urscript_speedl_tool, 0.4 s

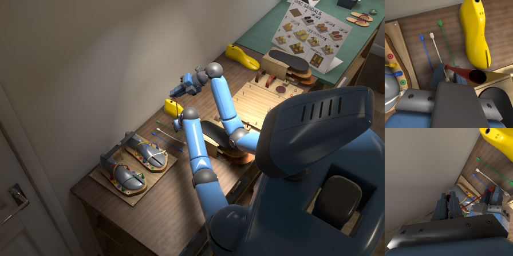R -78 1189 1271, -79 62 2, 61 79 7, 11. L -56 1374 1226, -22 87 44, 89 0 45, 28. Base. Camera 2285, 0 75 67, 100 0 0

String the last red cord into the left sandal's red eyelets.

speedl(in_tool([0.000, 0.000, 0.000, 0.00, 0.00, 0.00]), a=5) # right
rq_move(255) # right
speedl(in_tool([-0.003, -0.008, -0.002, 0.00, 0.00, 0.00]), a=5) # left
rq_move(255) # left
set_base([0.000, 0.000, 0.000])
